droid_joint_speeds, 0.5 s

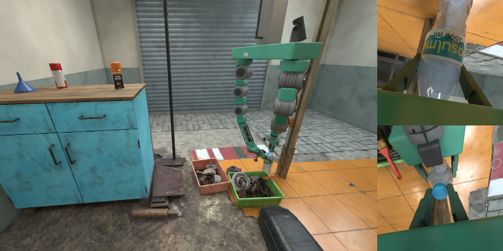R joints -46 -8 24 53 157 82 -149, 278 48 283, 0 0 -100, 15 99 0, 30. L joints -60 -2 -3 35 62 47 -48, 281 49 189, 80 -15 -57, 19 98 0, 77. Torso joints 17. Base. Camera -822 -992 1128, 24 88 -40, 96 -27 -1

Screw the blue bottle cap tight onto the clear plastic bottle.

[0.00, 0.02, -0.06, 0.03, 0.00, -0.01, 1.07, 0.81, -0.01, 0.00, 0.00, 0.00, 0.01, 0.00, -0.01, 0.30, 0.000, 0.000, 0.000, 0.000]
